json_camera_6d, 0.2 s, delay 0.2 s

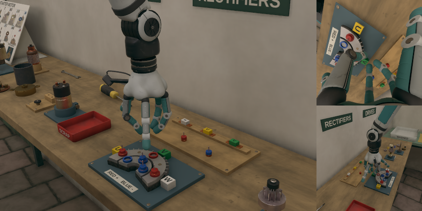R -24 54 900, 5 92 39, 95 -17 26, 23, tips 0 -20 147, 112 -37 130, 11 16 147, -12 16 147, -112 -37 129. Camera 1309, -5 -92 -40
{"arm": {"position": [-0.024, 0.054, 0.900], "rotation": [-0.308, -0.360, 0.881, 0.950, -0.168, 0.263], "gripper": 0.023, "thumb": [0.000, -0.020, 0.147], "index": [0.112, -0.037, 0.130], "middle": [0.011, 0.016, 0.147], "ring": [-0.012, 0.016, 0.147], "little": [-0.112, -0.037, 0.129]}}

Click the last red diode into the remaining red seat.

{"arm": {"position": [0.051, 0.041, 0.942], "rotation": [-0.134, -0.392, 0.910, 0.989, -0.106, 0.100], "gripper": 0.024, "thumb": [0.000, -0.020, 0.147], "index": [0.112, -0.036, 0.130], "middle": [0.011, 0.016, 0.147], "ring": [-0.011, 0.017, 0.147], "little": [-0.112, -0.037, 0.130]}}
